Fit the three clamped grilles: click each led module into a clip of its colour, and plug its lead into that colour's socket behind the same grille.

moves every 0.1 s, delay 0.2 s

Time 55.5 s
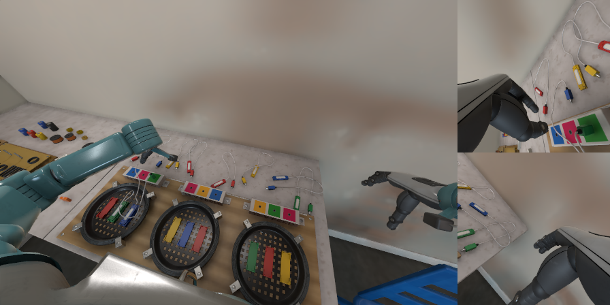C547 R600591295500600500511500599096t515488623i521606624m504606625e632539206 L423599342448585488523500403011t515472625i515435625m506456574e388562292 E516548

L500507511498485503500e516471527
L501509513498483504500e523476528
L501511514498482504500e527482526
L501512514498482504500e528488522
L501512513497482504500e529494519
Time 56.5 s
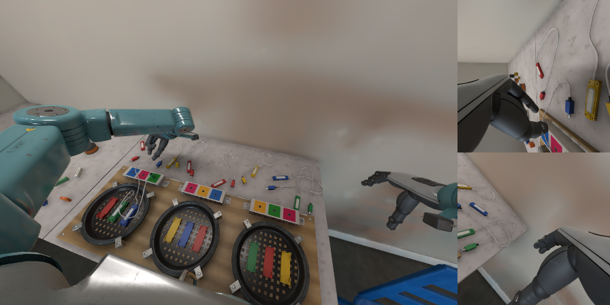C547 R600591295500600500511500599096t515488623i521606624m504606625e632539206 L424609353456575450575500434011t515472625i515435625m506456574e414547316 E516548

L499517508497484502500e536508508
L499518508498488501500e535512505
L499512505499493501500
L499505502
hold
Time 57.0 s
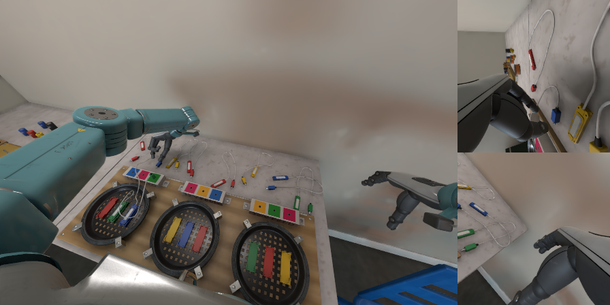C547 R600591295500600500511500599096t515488623i521606624m504606625e632539206 L424618356470569435591500458011t515472625i515435625m506456574e432552319 E516548

hold
L501505500500498500500
L501511499500495500500
L501513499
L500512500
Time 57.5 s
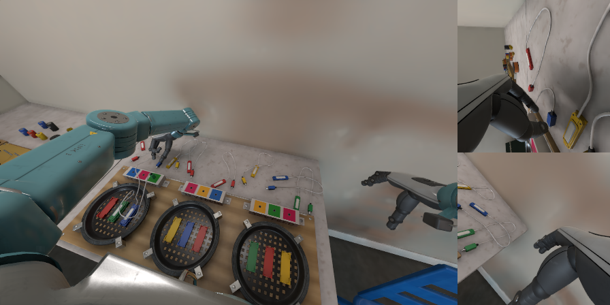C547 R600591295500600500511500599096t515488623i521606624m504606625e632539207 L424621356472569433592500462011t515472625i515435625m506456574e435555319 E516548

L500507500
L500504500t500496499i500502500
L500501500t500493499i500504500
L500500500t501494500
Li501505500
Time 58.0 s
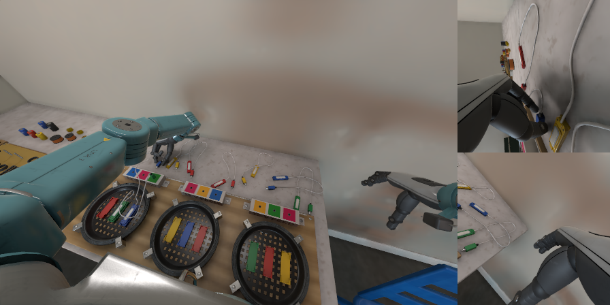C547 R600591295500600500511500599096t515488623i521606624m504606625e632539207 L424625356473569433593500462010t514471624i515436625m506456574e438557318 E516548

Lt500497500i500505500
Lt500495500i500505500
Lt500499500i500502500
Lt501495498i501505498m500500499
Lt502490496i502510496m500500497
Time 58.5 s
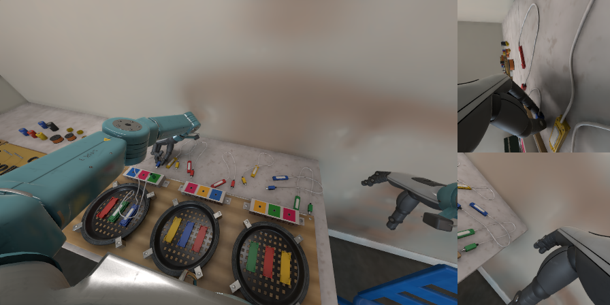C547 R600591295500600500511500599096t515488623i521606624m504606625e632539207 L424624356473569433593500462002t515465625i515440626m506456574e438557318 E516548

Lt501491497
Lt501495499i501505499m500500497
L500499500501500499500m500500497
L498490499503500499500t501494498i501505498m500500497
L496481498506501498500m500500497
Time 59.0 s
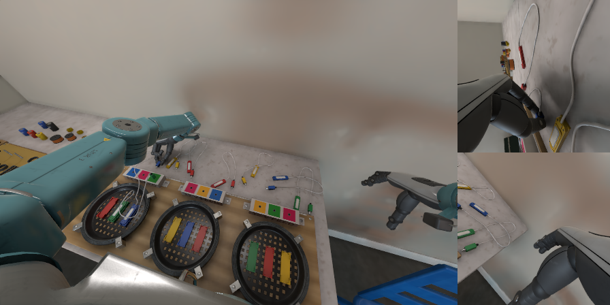C547 R600591295500600500511500599096t515488623i521606624m504606625e632539207 L424624356473570433593500462001t515465624i516441626m506456571e437557318 E516548

L496477497511502495500m500500497
L496478496515502493500m500500497
L496480495517503492500t501492498i501507498m500500497
L497480495517503492500t501491498i501509498m500500497
L497480494517503492500t501490497i501510497
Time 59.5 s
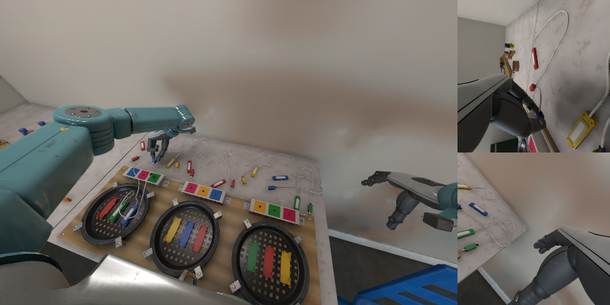C547 R600591295500600500511500599096t515488623i521606624m504606625e632539207 L422615356477583449591500460001t515465624i516441625m506456566e413545315 E516548

L496481494517503491500t501489496i501511496m500499498e463484481
L494482494516503491500t501487496i502512496
L493482494516503491500i502512496
L493483494516503491500m500500499
L491484493517503491500
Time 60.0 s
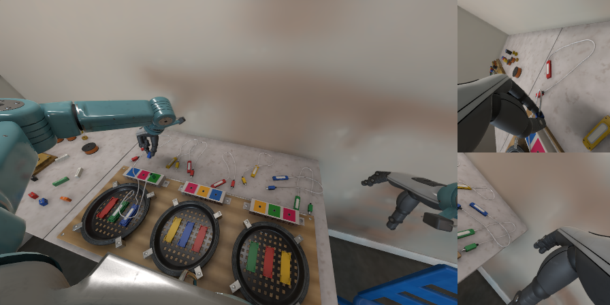C547 R600591295500600500511500599096t515488623i521606624m504606625e632539206 L420604354491598483589500454001t515464624i516442625m507455563e393538304 E516548

L488487491517503491500
L485491490516503491500
L484496490516503490500
L483502489516503490500
L484508489516502490500
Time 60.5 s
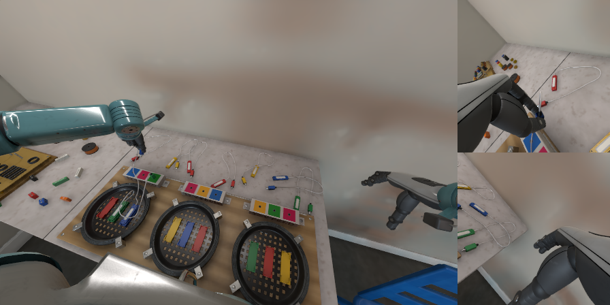C547 R600591295500600500511500599096t515488623i521606624m504606625e632539207 L415598351506599511586500449001t515464624i516442625m507455563e376536285 E516548

L486512491516502490500t501492497i501508497
L489515491516503490500t502495498i501505498
L490516489516503489500m500500501
L491513486516503489500
L492510483515503490500t500494499m500500502e493497470
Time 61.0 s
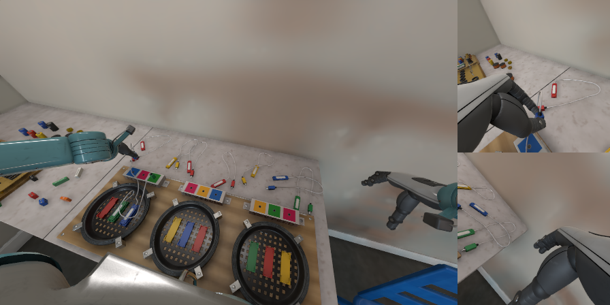C547 R600591295500600500511500599096t515488623i521606624m504606625e632539206 L407604346528587542583500445002t515465624i516441625m507455563e368534265 E516548

L493507480512503492500i500505499
L494504480508502494500
L496502487t501494498
Lt501495498
hold
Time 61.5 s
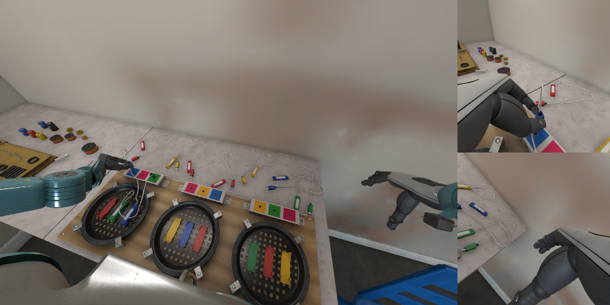C547 R600591295500600500511500599096t515488623i521606624m504606625e632539207 L405607337540573555581500441002t515464624i516441625m507455564e366532252 E516548

Li501506498
L500500500501500501500
L501502499504500504500t501494498i501506498
L502505498506500507500t501493498i501506498m500500499
L501505499505500506500
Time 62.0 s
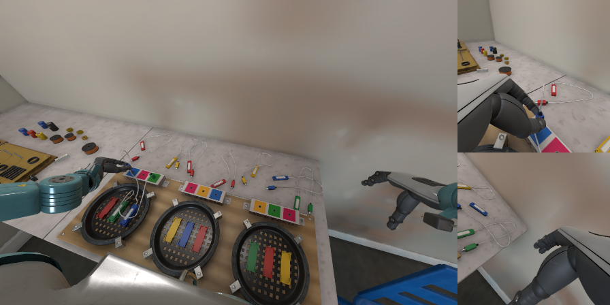C547 R600591295500600500511500599096t515488623i521606624m504606625e632539207 L405607337538573557581503441002t515465624i516441625m507455564e366532253 E516548

L501505500
L500506500
L500506499
L500506500
L500507500
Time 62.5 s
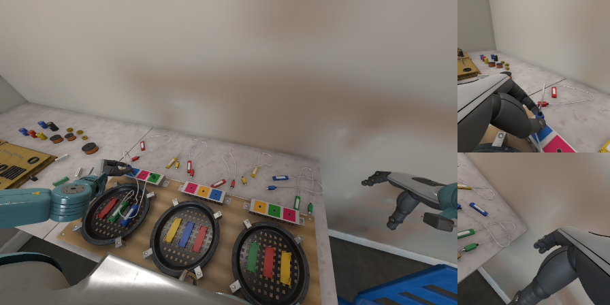C547 R600591295500600500511500599096t515488623i521606624m504606625e632539206 L405610337534572560580510442001t515465624i516441625m507455564e366534257 E516548

Lt501492498i501507498
Lt501490497i501509497m500500499
Lt500489497i501511497
Lt500487496i502513496
Lt501484494i503517494
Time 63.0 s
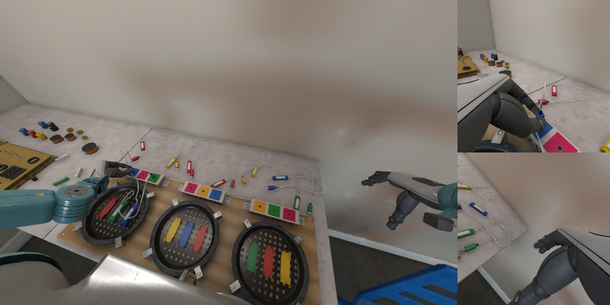C547 R600591295500600500511500599096t515488623i521606624m504606625e632539207 L405611337534572560580511442001t516464624i516441625m507455563e366534258 E516548

L501504499500500500500t501482493i504519492e500505500
Re500502499 L502505498501500501500t501481493i504520492e500507501
L502506499501500502500e502506502
L501506500501500502500e502505504
L499506501501500502500e502506502
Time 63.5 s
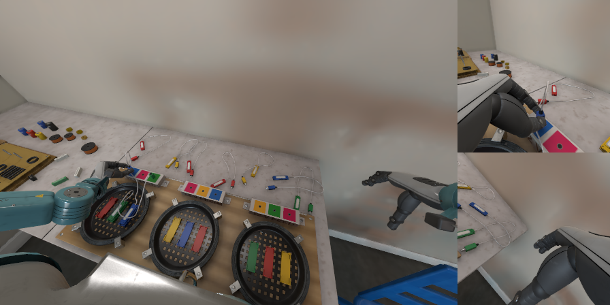C547 R600591295500600500511500599096t515488623i521606624m504606625e632539206 L405612336533571561580513442000t517463624i523442625m507455563e366536258 E516548

L498507502500500502500e501505503
L497508501e502504504
L497509501e502504505
Lt501481493i496520491e501502504
Lt499481493i495518492
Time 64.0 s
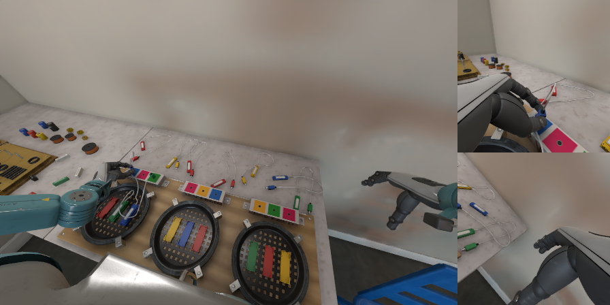C547 R600591295500600500511500599096t515488623i521606624m504606625e632540207 L405613336532571563580515442000t518463624i524443625m507455563e366538258 E516548

hold
hold
L500507501499500501500i504520492
hold
L501507500
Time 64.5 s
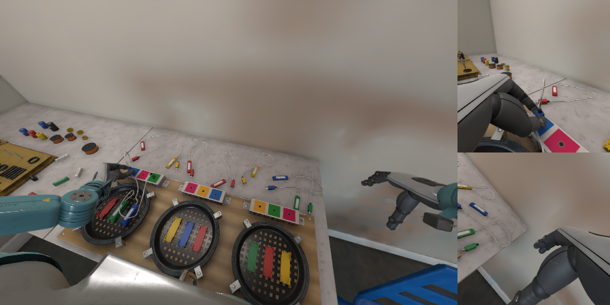C547 R600591295500600500511500599096t515488623i521606624m504606625e632540207 L405613336532571563580516442000t518463624i516441625m507455563e367539258 E516548

L503505500499500499500
L503505502
L502505504498501499500
L500506503
L499506502
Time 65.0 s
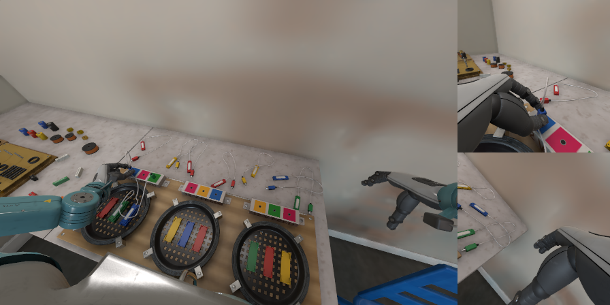C547 R600591295500600500511500599096t515488623i521606624m504606625e632540207 L404614336531571563581515443000t521463624i524441626m507455563e367539259 E516548

L500507501498501499500
L501507502
L502507502
hold
hold
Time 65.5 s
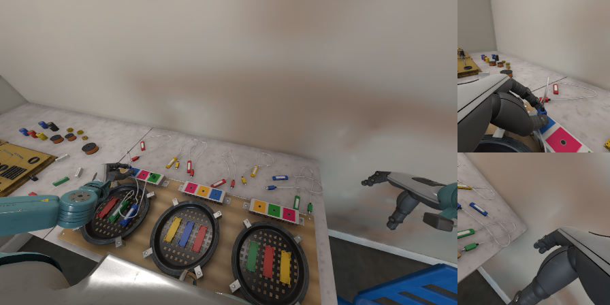C547 R600591295500600500511500599096t515488623i521606624m504606625e632540207 L404614336533571562581513442000t522463624i524441626m507455563e366538258 E516548

L501505502494500494500t497489496i495514495
L500501503491500489500t500498499i499502499
L500500502493501492500t500501500i501499500
L501500501t501501500i502498500
Lt501501500i502498500
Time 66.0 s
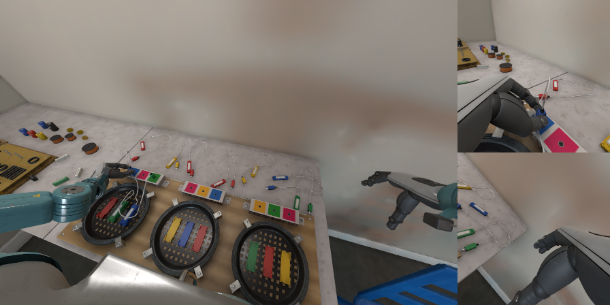C547 R600591295500600500511500599096t515488623i521606624m504606625e632540207 L404614336540572556581500442002t521464624i523440626m507455563e366538252 E516548

Lt500502500i501498500
Lt498508500i499494500m500501505
Lt496507501i494493500m500502507
Lt495506501i493496500m500501508
Lt496503500i494499499m500500506
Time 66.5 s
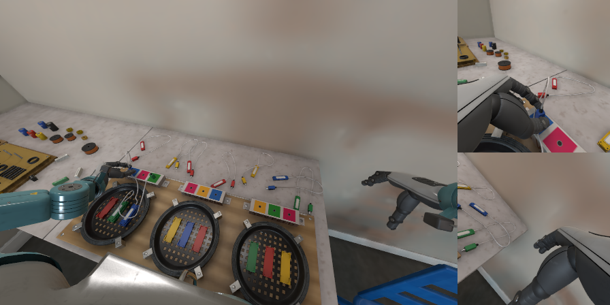C547 R600591295500600500511500599096t515488623i521606624m504606625e632539206 L405614336541573556581500441012t519471624i521433626m507457568e366538252 E516548

Ri499500500m500493500 Li496501500m500500504
Ri497500500m500467494 Li497501500m500500503
Ri495500500m501444473 Lt499500500
Ri495500500m502448457 Lt499500500
Rm502471460
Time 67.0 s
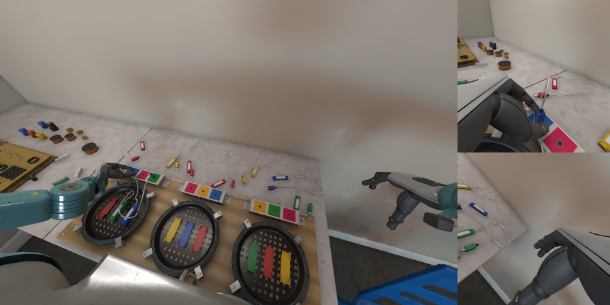C547 R600591295500600500511500599080t515488623i517605624m504561610e632540206 L405614336541573556581500441013t516473624i515433626m507457574e366538252 E516548

hold
Rm500498491
Rm500500494
hold
Rt500501500i500495501
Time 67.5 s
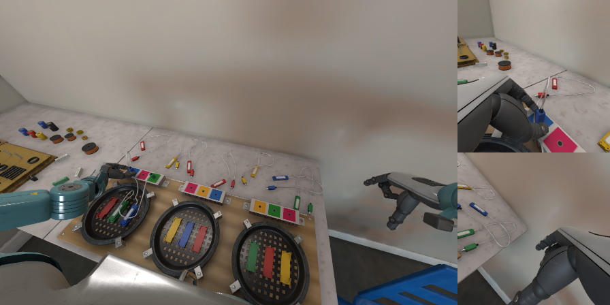C547 R600591295500600500511500599072t515488623i515605624m506543577e632540206 L405614336541573556581500441013t515473624i515433626m507457574e366538252 E516548

R493501502500499500500t500506502i500488502 L497494497
R482502506500497501500t500512501i500484501 L494484492
R470504510500495501500t500515501i500486501 L494477490498505502500
R461506512500494501500i500488500e497520531 L496474492495511505500
R455507514500493502500t500510500i500488500e494522537 L499472496493515507500
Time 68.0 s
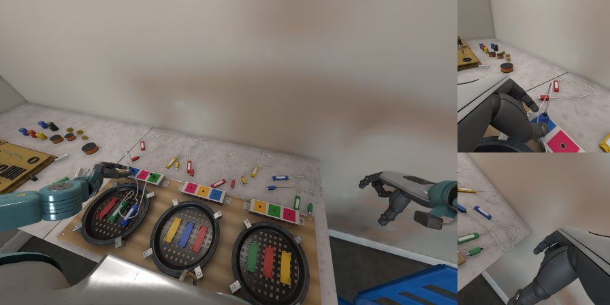C547 R590592298499600500505500600050t515501625i515588626m506544574e632544212 L403607333542575552578500437013t515473624i515433626m507457574e366535244 E516548

R453506516501493502500t500512500i500489500e490525540 L503470499493516507500
R452507516500492502500t500512500i500488500e486526542 L508471502493515507500
R451507516500492502500t500510500i500488500e483524542 L511472504494515508500
R451507516500492502500t500509500i500494500 L515474505494516508500
R451507516500492502500t500509500i500495500 L518476506495516508500
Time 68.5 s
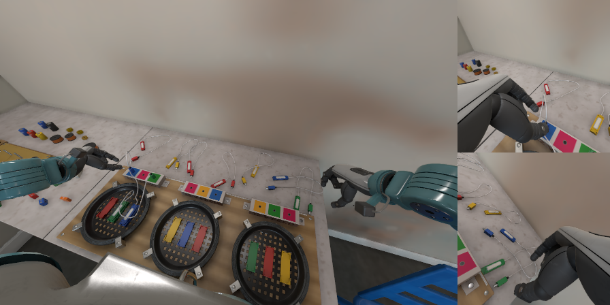C547 R564596306496600499491500600025t515516625i515570626m506544574e626557234 L406592332541586529557500418013t515473624i515433626m507457574e367521240 E516548

R452507516500492502500t500503500 L522479506495515509500
R452507516500492502500t501505499i501490498m500500499 L524481506496515509500
R452507516500493502500t500503500i500499500m500499500 L526484506496516509500
R451507515500493502500t500506499i500496499e468510533 L527485506497516509500
R451507516500492501500t499500500i499504500m500500501e467507531 L527487506498515509500
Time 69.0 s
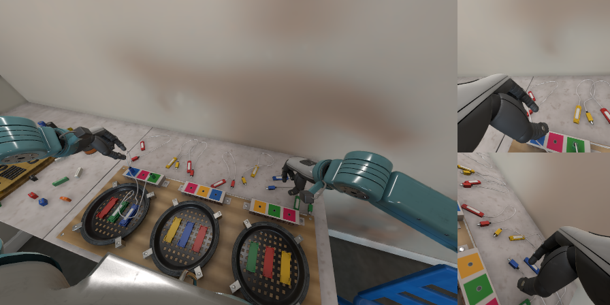C547 R540599314493600498478501598014t516524624i516563625m506544574e611567254 L417582334533594512534500406013t515473624i515433626m507457574e368513249 E516548

R452507516500492502500t499501500i499503500e466506528 L528488506498515510500
R452506516500492502500 L528489506498515510500
R452507516500492502500t500501500 L528489506499515510500
R452509516500492502500 L528489505500515510500
R453512515500493502500 L529489505500515510500
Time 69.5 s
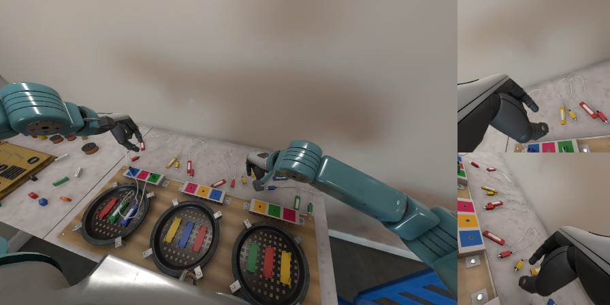C547 R511604324490599495462501593014t515526624i515567625m506544575e591570269 L433575337515599501503500400013t515473624i515433626m507457574e368523264 E516548

R457518514500493502500 L528490505500515509500
R463525512500493502500 L525491504501514509500
R473528509500494502500 L517494502501509506500
R483526505 L507497501
R492518502500499501500
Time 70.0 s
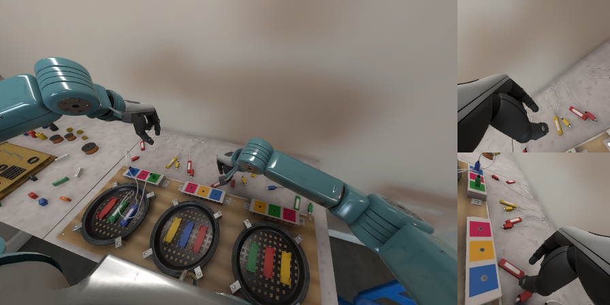C547 R492615330488599493452501587014t515526624i515567625m506544575e573573275 L444571339500600500481500402013t515473624i515433626m507457574e375539282 E516548

L500500500500500500500
hold
hold
R499506499
R498511499500499500500e499501499
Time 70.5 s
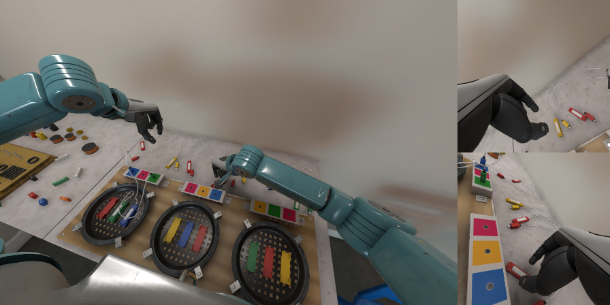C547 R490619330488599493451500587014t515526624i515567625m506544575e571575275 L444571339500600500481500402013t515473624i515433626m507457574e375540283 E516548

R499513499
R500512500501500500500
R500508500
R500504500t500502500i500498500
R500502500t500505500i500496500
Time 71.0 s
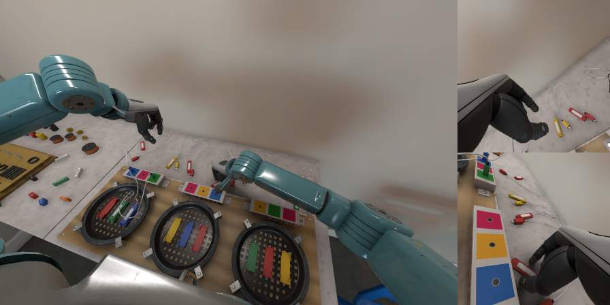C547 R490624330488599494450499587014t515526624i515567625m506544575e570577274 L444571339500600500481500402013t515473624i515433626m507457574e375540283 E516548

hold
Rt500505500i500496500
Rt500505500i500496500
Rt500505500i500496500
Rt500506500i500495500
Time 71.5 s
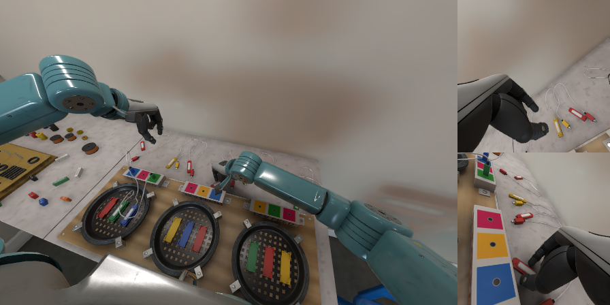C547 R490624330488599494450500587008t515530625i515562625m506544575e570577274 L444571339500600500481500402013t515473624i515433626m507457574e375540283 E516548

Rt500502500i500499500
Rt501506498i501496498m500500499
Rt501510497i501492497m500500497
Rt501512496i501490497
R501500499m500500497
R502490497500499500500t501512497i502490497m500500497
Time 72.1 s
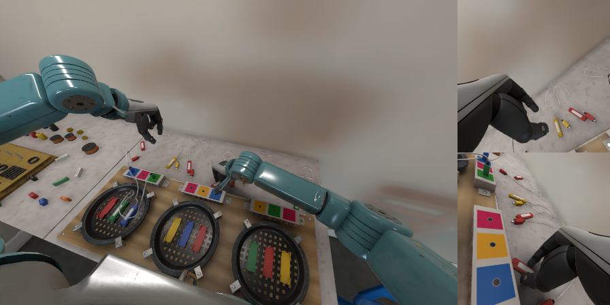C547 R490624330488599494450500587005t515532624i516559625m506544572e570577274 L444571339500600500481500402013t515473624i515433626m507457574e375540283 E516548

R504478493500497500500t501511497i502489496m500500497
R508468487500493500500t501509498i502490497m500500497
R512465480499489500500t501506498i501494498m500500497
R517469471499486500500t500505499i500495499m500500497
R521477463499485500500t499506498i501493498m500500497e535489493
